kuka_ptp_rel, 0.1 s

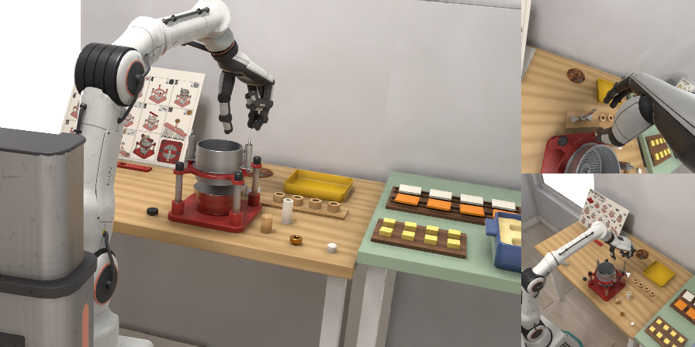R joints 11 10 75 -40 73 9, 675 -167 209, -2 -4 -100, 80 -59 1, 66, tips 21 24 177, 33 112 178, 9 111 178, -14 57 94, -30 55 85. Torso joints 285. Base. Camera -944 -441 596, 95 13 -30, 16 -98 8

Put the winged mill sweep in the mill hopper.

PTP_REL {A1 -0.14, A2 1.59, A3 -1.35, A4 -0.91, A5 0.81, A6 1.81}
GRIP(61.9)
SET_thumb({thumb_x 0.0, thumb_y 3.6, thumb_z 0.0})
SET_index({index_x 0.0, index_y -3.7, index_z 0.0})
SET_middle({middle_x 0.0, middle_y -1.3, middle_z 0.0})
